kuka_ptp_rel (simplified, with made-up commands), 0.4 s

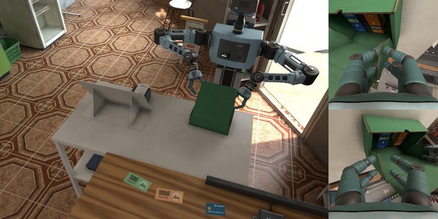R joints 93 76 -96 140 66 -49 -23, 439 -135 1018, 53 44 -73, -24 90 37, 30, tips 19 -23 131, 19 23 131, -19 23 131, -19 -23 131. L joints 77 61 -87 135 43 -56 -13, 477 96 993, 62 -38 -68, 25 93 -29, 0, tips 18 5 130, 19 -8 130, -19 -8 130, -19 6 129. Torso joints 703. Base. Camera 1683 69 2022, -69 -24 -68, -34 94 2

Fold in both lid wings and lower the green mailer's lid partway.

R: PTP_REL {A1 5.91, A2 -2.53, A3 6.05, A4 -10.76, A5 22.87, A6 -16.14, A7 -26.33}
R: GRIP(30.0)
L: PTP_REL {A1 -0.03, A2 0.11, A3 -0.02, A4 -0.10, A5 0.07, A6 0.19, A7 -0.13}
L: GRIP(0.4)
